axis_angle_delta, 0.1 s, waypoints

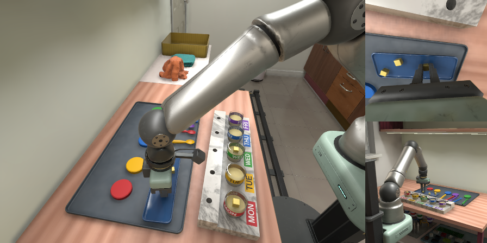R 633 177 26, 0 0 -100, -17 99 0, 15. Base. Camera 549 442 491, 10 -77 -63, -99 -13 1

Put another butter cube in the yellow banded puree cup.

position: -0.3 -0.1 1.4; gripper: 1.5
base: 0.0 0.0 0.0
